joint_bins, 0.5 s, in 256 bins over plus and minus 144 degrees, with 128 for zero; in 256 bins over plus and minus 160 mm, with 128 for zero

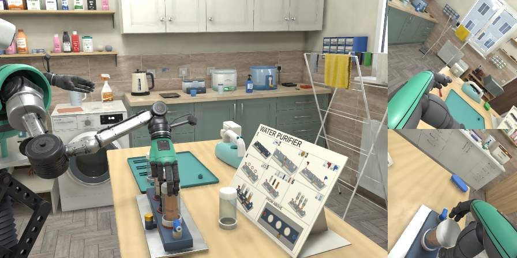R joints -36 52 59 101 24 -115 96, 158 -702 161, 1 -1 -100, -69 -73 0, 63, tips 15 7 124, 24 84 125, 6 85 126, -9 41 59, -22 41 53. L joints 29 39 -9 118 76 -58 67, 495 95 366, 1 -96 -27, -100 -4 8, 96, tips 15 12 123, 21 -106 124, 4 -106 125, -13 -107 122, -28 -104 102. Torso joints 335. Base. Camera -580 -1316 570, 79 56 -24, 58 -82 -2

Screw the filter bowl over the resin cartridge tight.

118 118 137 138 134 150 98 168 128 129 128 127 129 128 128 128 128 127 128 132 129 126 131 128 128 128 128 128 128 128 255 128 128 128 128 128 128 128 128 128 128 128 128 128 128 128 128 128 128 128
